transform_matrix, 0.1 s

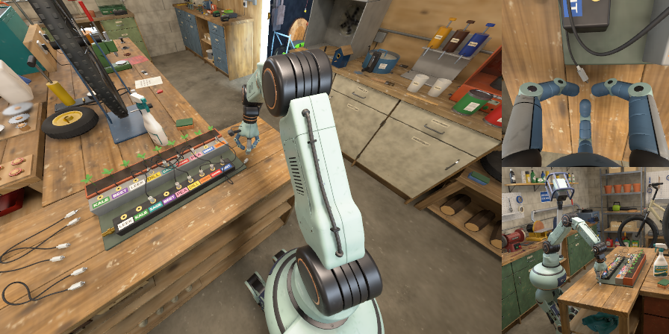R 491 -150 943, -10 19 -98, 85 -50 -19, 21, tips 0 -19 133, 16 9 133, -16 9 133. Base. Camera 34 165 1510, 50 -37 -78, -60 -80 0
matrix: 0.522 0.847 -0.101 0.491 0.845 -0.498 0.193 -0.150 0.113 -0.186 -0.976 0.943; gripper: 0.021; thumb: 0.000 -0.019 0.133; index: 0.016 0.009 0.133; middle: -0.016 0.009 0.133
base: 0.000 0.000 0.000

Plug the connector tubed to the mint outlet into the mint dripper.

matrix: 0.539 0.833 -0.120 0.491 0.833 -0.507 0.222 -0.150 0.125 -0.220 -0.968 0.926; index: 0.017 0.010 0.132; middle: -0.017 0.009 0.132
